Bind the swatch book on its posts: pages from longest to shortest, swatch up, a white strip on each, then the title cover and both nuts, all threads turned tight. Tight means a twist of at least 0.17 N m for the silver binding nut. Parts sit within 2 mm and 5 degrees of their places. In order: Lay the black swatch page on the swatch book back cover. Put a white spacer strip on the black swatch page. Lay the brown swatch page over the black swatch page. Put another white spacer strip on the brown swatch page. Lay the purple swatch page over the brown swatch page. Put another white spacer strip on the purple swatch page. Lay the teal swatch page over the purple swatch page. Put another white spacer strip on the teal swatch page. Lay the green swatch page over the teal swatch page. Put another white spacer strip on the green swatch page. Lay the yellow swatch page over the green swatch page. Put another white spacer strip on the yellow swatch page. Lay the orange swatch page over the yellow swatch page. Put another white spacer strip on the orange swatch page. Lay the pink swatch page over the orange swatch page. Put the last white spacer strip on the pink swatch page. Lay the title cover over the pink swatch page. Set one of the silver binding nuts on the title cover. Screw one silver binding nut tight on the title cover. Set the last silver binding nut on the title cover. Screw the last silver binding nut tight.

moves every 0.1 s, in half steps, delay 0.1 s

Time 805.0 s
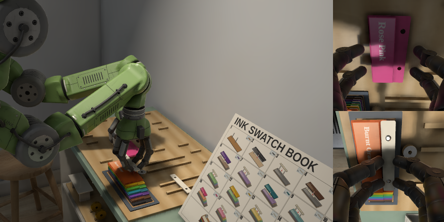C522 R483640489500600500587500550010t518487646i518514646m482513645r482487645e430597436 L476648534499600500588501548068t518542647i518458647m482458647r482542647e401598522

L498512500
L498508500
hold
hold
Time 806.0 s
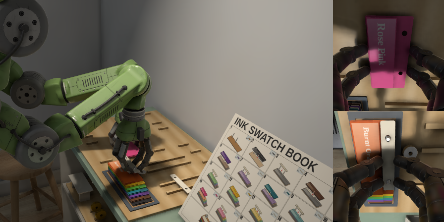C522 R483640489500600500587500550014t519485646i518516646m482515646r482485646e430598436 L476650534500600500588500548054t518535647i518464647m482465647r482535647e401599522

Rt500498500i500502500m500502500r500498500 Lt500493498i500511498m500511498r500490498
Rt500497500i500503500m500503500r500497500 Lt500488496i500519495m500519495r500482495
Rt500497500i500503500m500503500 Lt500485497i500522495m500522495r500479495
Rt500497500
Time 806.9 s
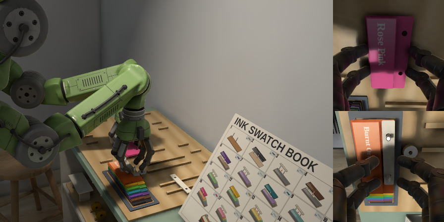C522 R483639489500600500587500550025t519479647i518520646m482520647r482479647e430596436 L476648534500600500588500548052t518534646i518465646m482466646r482534646e401598522

R536462493 L479450467
R563476488 L468446447
R583494483 L465452427500498500500
R589506481e549488524 L473462413e484494489
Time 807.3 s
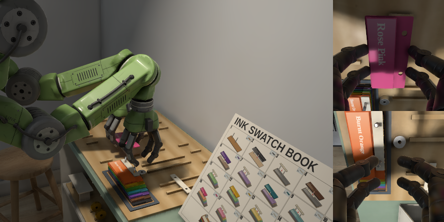C522 R492633487499600500587501550025t519479647i518520646m482521647r482479647e437593441 L471638526501600500588500548052t518534646i518465646m482466646r482534646e396595520

R587518481500502498500e549492520 L488474405
R585530481 L506486402
R577534483 L518496401e533490477
R563530486 L530500403e541488474
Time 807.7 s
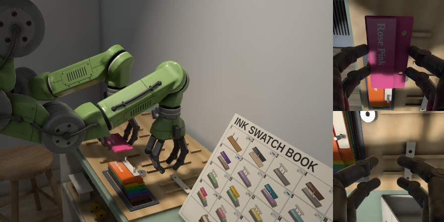C522 R511637483499600500587501549025t519479647i518520646m482521647r482479647e448592445 L470634506500600501587499549052t518534646i518465646m482466646r482534646e398594515

R546522490500502498500 L531502413
R528514493 L527504431
R516506497 L520508451
L511512472
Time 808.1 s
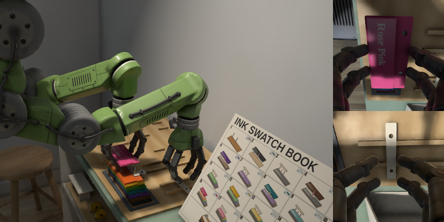C522 R520642481499600500587501548025t519479647i518520646m482521647r482479647e453593446 L476635490500600501587500549052t518534646i518465646m482466646r482534646e406594510

L504510490
L500506498
hold
hold
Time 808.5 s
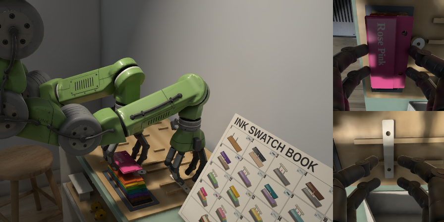C522 R520642481500600500587500548025t519479647i518520646m482521647r482479647e453594446 L477637488500600500587500549052t518534646i518465646m482466646r482534646e407595510

L496502500
L496504500500502500500
L498504500
L498504500
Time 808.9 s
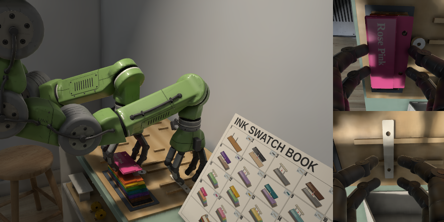C522 R520642481500600500587500548025t519479647i518520646m482521647r482479647e453594446 L477637488500600500588500548052t518534646i518465646m482466646r482534646e406595510

L498506500
L498506500
hold
hold
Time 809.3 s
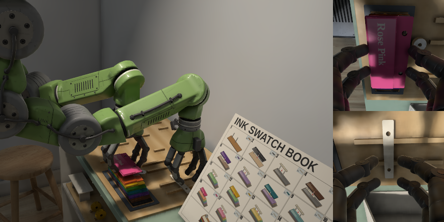C522 R520642481500600500587500548025t519479647i518520646m482521647r482479647e453594446 L477638488500600500588500548052t518534646i518465646m482466646r482534646e406596510

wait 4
R498508500
R496518500 L496500502
R496524500 L496502502
R498526500 L498506502
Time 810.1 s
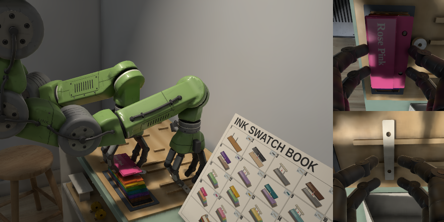C522 R520645481500600500587500548025t519479647i518520646m482521647r482479647e452595446 L477639488500600500588500548052t518534646i518465646m482466646r482534646e406596510

R498524500500500498500 L498512502
R498520500 L498516500
R498512500 L498514500
R498508500 L498510500
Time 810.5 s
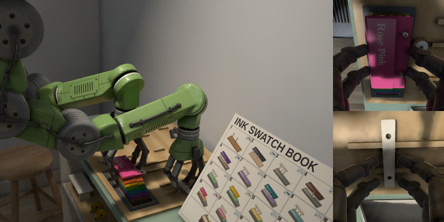C522 R520650481500600500588500548025t519479647i518520646m482521647r482479647e452597446 L477641488500600500588500548052t518534646i518465646m482466646r482534646e406597510

hold
hold
hold
Rt500506500i500496501m500495500r500505500 Lt500493498i500511498m500511498r500490498
Lt500501500i500501500m500501500r500499500
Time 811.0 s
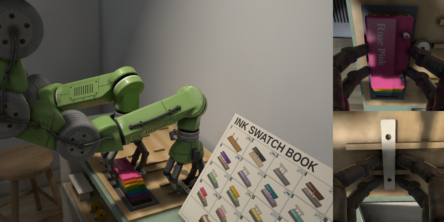C522 R520650481500600500587500548025t519479647i518520646m482520647r482479647e452597445 L477642488500600500588500548052t518534646i518465646m482466646r482534646e406598510

Ri500496500m500494500r500505500 Li500499500m500499500r500501500
Rm500498500 Lt500501500i500498500m500498500r500501500
Rt500511496i500483494m500484494r500516494 Lt500501500i500498500m500498500r500502500
Rt500521490i500470485m500471485r500529485 Lt500502500i500497500m500498500r500502500
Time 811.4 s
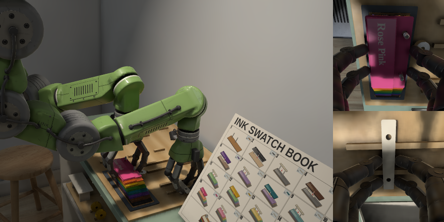C522 R520650481500600500587500548016t518484647i518516647m482516647r482484647e452597445 L477642488500600500588500548057t518536646i518463647m482463647r482536646e406598510

Rt500528484i500463477m500462476r500537476 Lt500506500i500494500m500494500r500506500
Rt500523488i500470483m500469482r500531482 Li500495500m500495500r500505500
Ri500469483r500531482
Rt500524487i500466480m500466480r500534480
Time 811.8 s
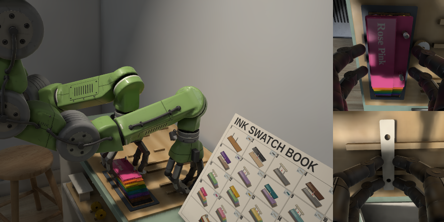C522 R520650481500600500587500548010t518487646i518513646m482513646r482487645e452597445 L477642488500600500588500548067t518541646i518458647m482459647r482541646e406598510

Rt500525486i500465479m500465478r500535479
Rt500526486m500464478
Ri500465478
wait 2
L498494500
L498480500
R498494500 L494466508
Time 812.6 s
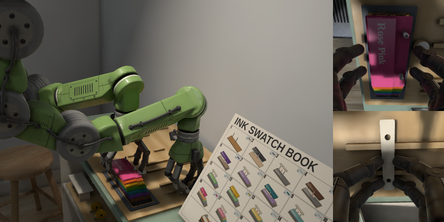C522 R520650481500600500587500548010t518487646i518513646m482513646r482487645e452597445 L477641488500600500588500548068t518542646i518458647m482458647r482542646e406597510

R496484500 L485454519
R490472502 L472458543
R480456505 L457474572
R462448508 L450494594
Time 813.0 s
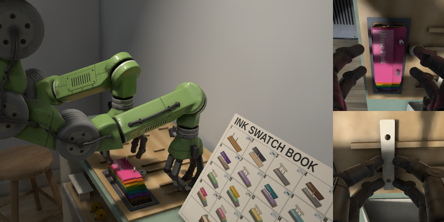C522 R518645481500600500588500548010t518487646i518513646m482513646r482487645e451596445 L473633496501600500588500548068t518542646i518458647m482458647r482542646e400594514

R439446514 L456504604502502502500
R419454517 L466508609504504502500
R411464519 L472510609
R407476518 L472512609506502502500
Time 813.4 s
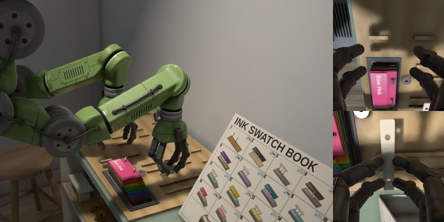C522 R504636484501600500588499548010t518487646i518513646m482513646r482487645e441594442 L465634518500600500589500546068t518542646i518458647m482458647r482542646e391594519

R407488518e449492476 L470512609506502502500
R413498517 L464512607506502502500
R427506513 L458514606504502502500
R448512508 L450514602506502502500
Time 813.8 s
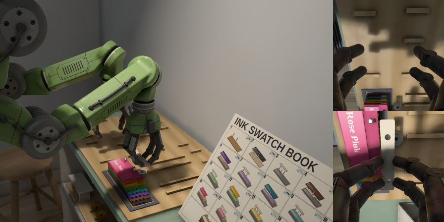C522 R486635488501600500588499548010t518487646i518513646m482513646r482487645e432594437 L458637540499600503589500545068t518542646i518458647m482458647r482542646e387593521

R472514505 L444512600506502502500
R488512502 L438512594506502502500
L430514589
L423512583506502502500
